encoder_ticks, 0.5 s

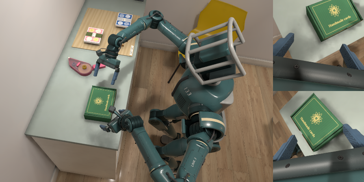R joints 100 43 -95 95 -66 53 -12, 531 -68 149, 20 64 -74, 87 -47 -17, 110. L joints 121 64 -115 127 -95 48 27, 456 166 144, 50 -41 -76, -64 -76 -1, 110. Torso joints 280. Camera 382 624 1103, -3 -55 -83, -99 -8 9
3182,2534,973,3126,1302,2646,1916,110,3428,2776,735,3497,964,2589,2356,110,280

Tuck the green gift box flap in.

done
